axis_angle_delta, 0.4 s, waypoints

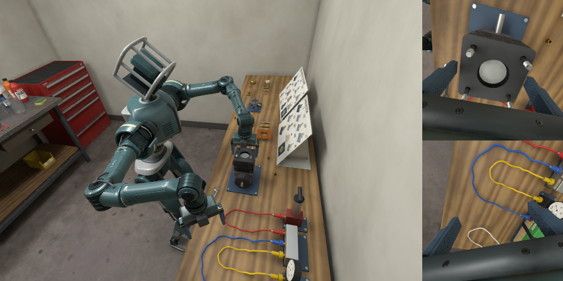R 453 -483 308, 12 -1 -99, 82 57 9, 110. L 500 12 200, 0 0 -100, 100 2 0, 110. Base. Camera 634 -824 992, -27 73 -63, 96 28 -9

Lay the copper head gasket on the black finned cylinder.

right position: 0.0 0.0 0.0
left position: 0.7 4.0 6.4; rotation: -0.05 -0.02 1.00 8.5
base: 0.0 0.0 0.0
